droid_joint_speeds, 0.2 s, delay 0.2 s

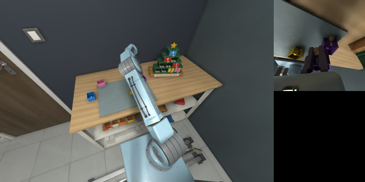R joints -13 59 -40 57 -4 100 93, 689 -47 91, -19 -8 -98, 61 -79 -5, 14. Torso joints 440. Base. Camera 15 160 626, 63 -21 -75, -32 -95 0

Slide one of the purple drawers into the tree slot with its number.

[0.01, -0.11, 0.05, 0.19, -0.04, -0.20, -0.28, 1.00, 0.000, 0.000, 0.000, 0.00]
